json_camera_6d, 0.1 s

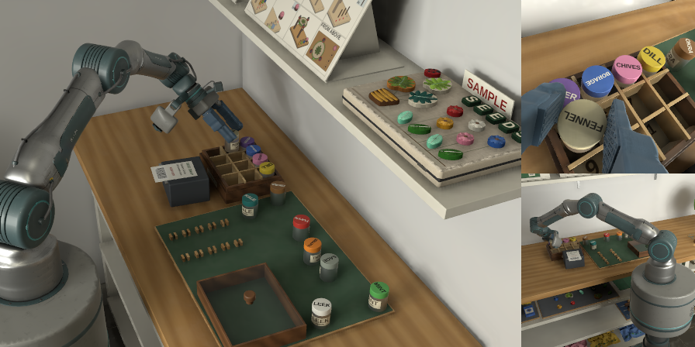R -83 -105 2128, 66 73 18, -35 51 -78, 41. Base. Camera 1201, 1 -83 -56
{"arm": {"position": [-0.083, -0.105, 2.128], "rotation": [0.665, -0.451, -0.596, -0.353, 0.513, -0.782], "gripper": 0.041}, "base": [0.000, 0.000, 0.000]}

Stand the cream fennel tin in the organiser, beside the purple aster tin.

{"arm": {"position": [-0.083, -0.087, 2.141], "rotation": [0.665, -0.450, -0.596, -0.352, 0.514, -0.782], "gripper": 0.036}, "base": [0.000, 0.000, 0.000]}
